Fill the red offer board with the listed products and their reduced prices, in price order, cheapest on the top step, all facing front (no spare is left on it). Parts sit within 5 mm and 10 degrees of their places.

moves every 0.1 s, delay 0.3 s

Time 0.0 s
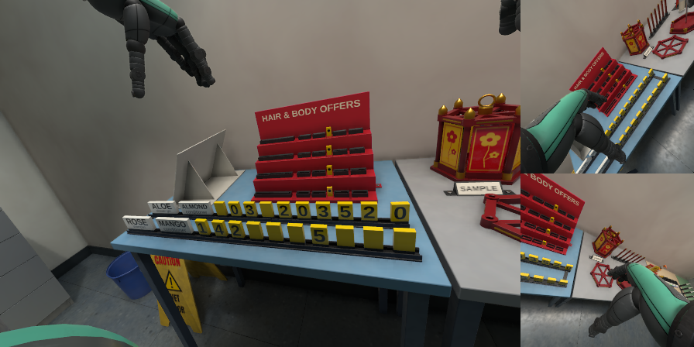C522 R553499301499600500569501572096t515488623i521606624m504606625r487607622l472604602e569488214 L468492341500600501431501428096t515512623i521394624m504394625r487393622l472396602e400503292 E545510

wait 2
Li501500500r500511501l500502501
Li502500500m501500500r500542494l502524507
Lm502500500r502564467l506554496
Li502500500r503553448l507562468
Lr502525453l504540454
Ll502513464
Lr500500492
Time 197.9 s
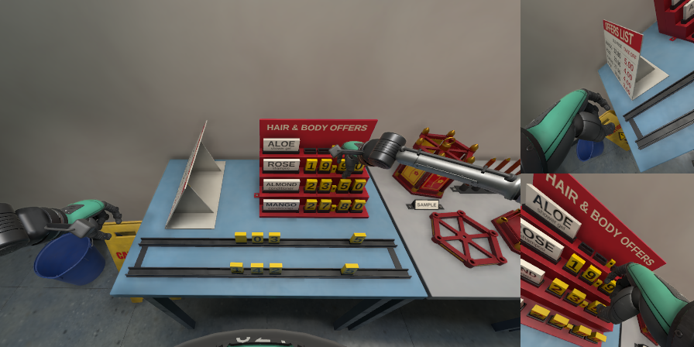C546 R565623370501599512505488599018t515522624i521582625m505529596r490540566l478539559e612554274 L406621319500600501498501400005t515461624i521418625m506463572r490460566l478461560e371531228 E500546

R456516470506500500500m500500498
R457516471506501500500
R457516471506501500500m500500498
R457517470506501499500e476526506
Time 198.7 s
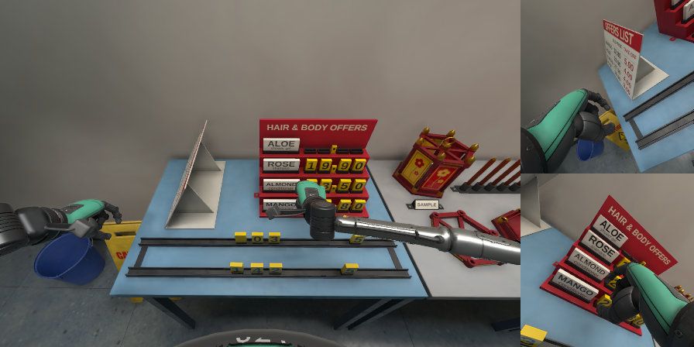C546 R526637345503595531507469595018t515522624i521582625m505528590r490540566l478539559e598574277 L406621319500600501498501400005t515461624i521418625m506463572r490460566l478461560e371531227 E500546

R458518472506500499500m500500497e462526499
R465521476505501500500e465522496
R474523482504501500500
R486517490m500501498
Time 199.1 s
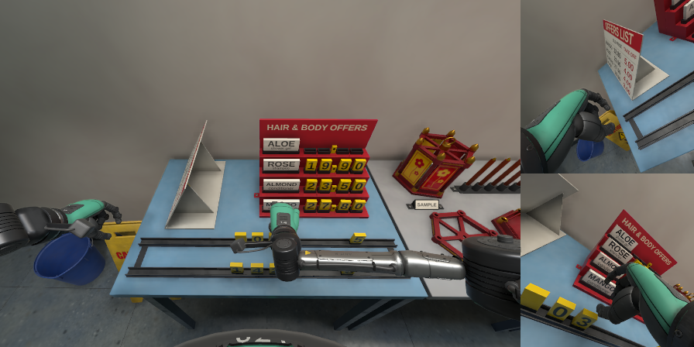C546 R510643335504592538508462592018t515522624i521582625m505529588r490540566l478539559e587583277 L406621319500600501498501400005t515461624i521418625m506463572r490460566l478461560e371531227 E500546

R496508496
R500502500m500501498
Rm500501498
Rm500501498
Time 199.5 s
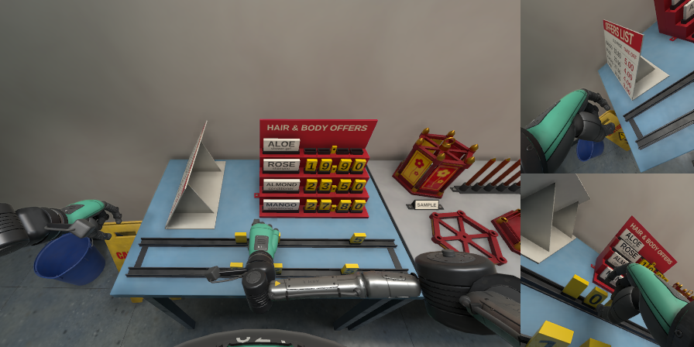C546 R499652327505590544508456589018t515522624i521582625m505529585r490540566l478539559e575591276 L406621319500600501498501400005t515461624i521418625m506463572r490460566l478461560e371531228 E500546

Rm500501498
R501500500m500501498
R502503501500499500500m500501498
R502508502m500501498
R502512501500499500500m500501498
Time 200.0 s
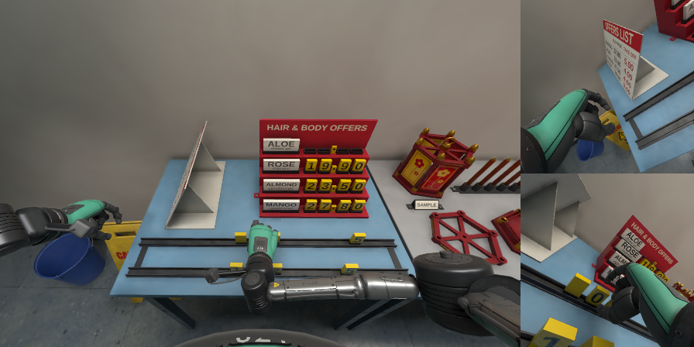C546 R499652327505590544508456590019t515522624i521582625m505531581r490540566l478539559e575591275 L406621319500600501498501400005t515461624i521418625m506463572r490460566l478461560e371531228 E500546

R500514500m500501498
R500511498m500501498
R500507497m500501498
R500503498m500501498
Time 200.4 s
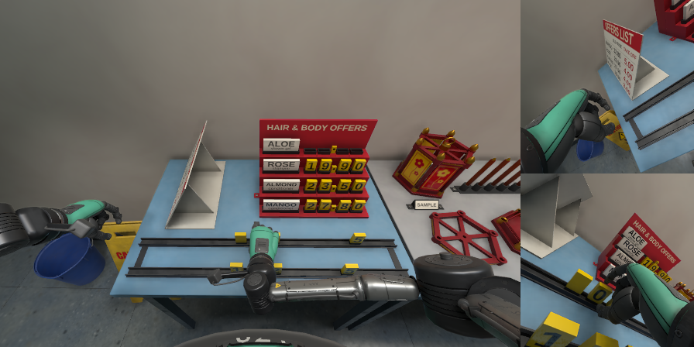C546 R499656327504590544507456590020t515522624i521582625m505532579r490540566l478539559e575592275 L406621319500600501498501400005t515461624i521418625m506463572r490460566l478461560e371531228 E500546

Rm500501498
Rm500501498
Rm500501498
Rt500504500i500494500m500501498
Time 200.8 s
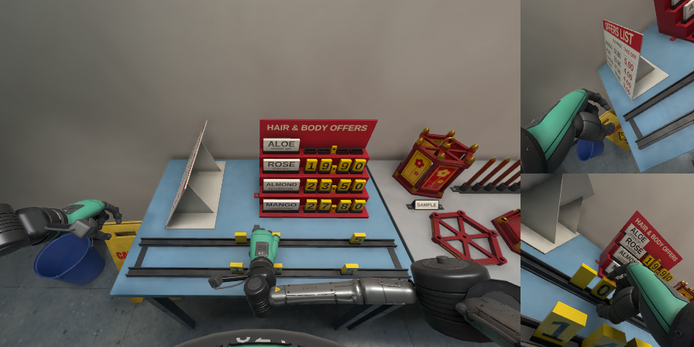C546 R499659327504590544507456590021t515522624i521582625m505534575r490540566l478539559e574593274 L406621319500600501498501400005t515461624i521418625m506463572r490460566l478461560e371531228 E500546

Rt500508500i501496501m500501498
Rt501516497i501496501m500501498
Rt502516496i500496500
Rt502516495i500494500
Rt503515495i500494500
Rt502513496i500495500
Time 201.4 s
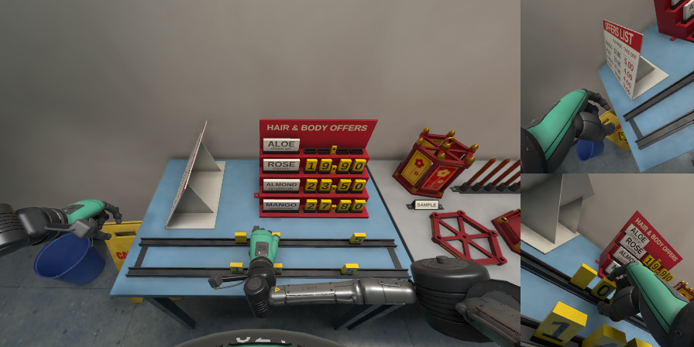C546 R499659327504590544507456590009t516533623i522577626m505536573r490540566l478539559e574593274 L406621319500600501498501400005t515461624i521418625m506463572r490460566l478461560e371531228 E500546

Rt502511496i500494500
Rt502511495i499494499
Rt502513493
Rt502513493
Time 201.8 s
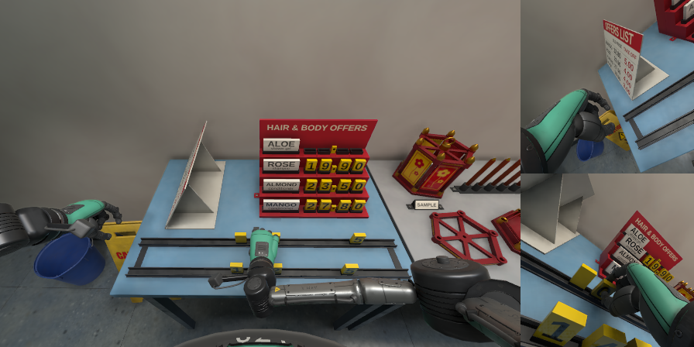C546 R499659327504590544507456590000t518549618i522572626m505536572r490540566l478539559e574593274 L406621319500600501498501400005t515461624i521418625m506463572r490460566l478461560e371531228 E500546

Rt501512493
Ri500492499
Rt501510494
hold
